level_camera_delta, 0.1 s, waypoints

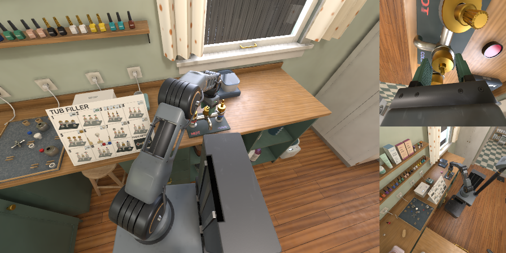R 101 607 603, 0 100 -1, -64 1 77, 52. Base. Head -95 52. Camera 739, 0 79 62, 100 0 0

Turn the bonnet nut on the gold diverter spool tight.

R499500500500476501480 B500500500 E501500
